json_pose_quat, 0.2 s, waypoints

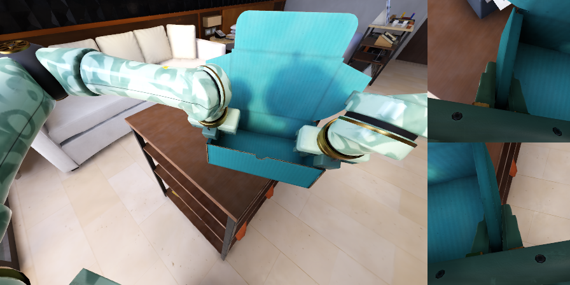R 509 -137 151, 53 -2 -85, -2 -100 1, 9. L 530 98 150, 53 -2 -85, -3 -100 1, 9. Base. Head 16 46. Camera 197 22 453, 67 19 -72, 28 -96 0
{"right": {"position": [0.509, -0.137, 0.151], "rotation": [0.008, 0.962, -0.010, 0.274], "gripper": 0.009}, "left": {"position": [0.530, 0.098, 0.150], "rotation": [0.009, 0.962, -0.013, 0.274], "gripper": 0.009}, "base": [0.000, 0.000, 0.000], "head": [0.279, 0.800]}

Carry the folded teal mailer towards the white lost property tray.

{"right": {"position": [0.509, -0.137, 0.150], "rotation": [0.009, 0.962, -0.009, 0.272], "gripper": 0.000}, "left": {"position": [0.531, 0.099, 0.149], "rotation": [0.009, 0.961, -0.013, 0.275], "gripper": 0.000}, "base": [0.003, -0.046, 0.119]}
